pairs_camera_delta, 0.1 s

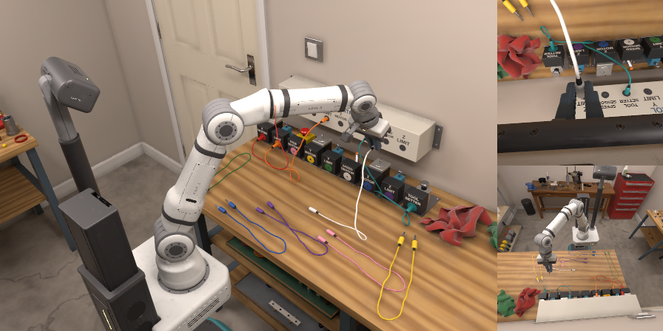R 381 -63 1409, 38 54 75, -70 -37 61, 11. Base. Camera 1110, -9 -80 -59

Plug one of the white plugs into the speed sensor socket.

position x=+13 y=-8 z=+48 rotation rx=+0.7 ry=+0.3 rz=-0.6 grip=-11 | base forward=+0 left=+0 turn_left=+0.0
